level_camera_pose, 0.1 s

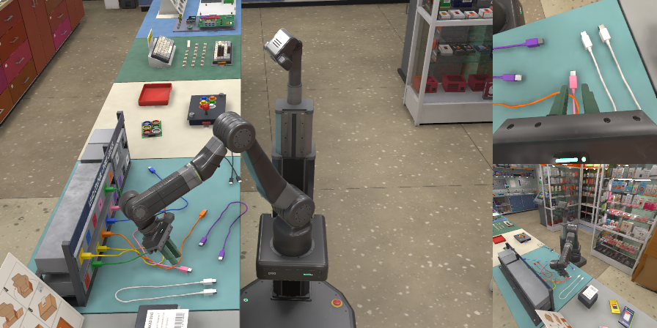R -260 1169 1271, 49 87 -10, -21 0 -98, 23. Base. Camera 1228, -2 54 84, 100 3 0
R435792568549587490479500402023 B500500500

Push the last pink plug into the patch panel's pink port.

R436795568547587489477500403028
